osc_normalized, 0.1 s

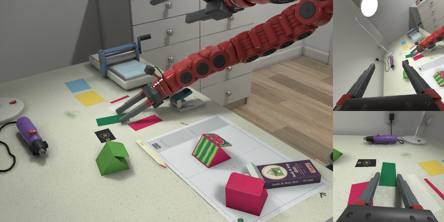R 722 -424 13, 86 -24 -45, -26 -96 0, 50. L 764 -23 437, 24 -90 -36, -84 0 -54, 80. Camera 1177 622 637, -45 -75 -48, -85 53 -4

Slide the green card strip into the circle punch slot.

[0.036, -0.001, 0.009, -0.006, -0.005, 0.045, -0.19, 0.000, 0.006, 0.000, 0.000, 0.000, 0.000, -1.00]
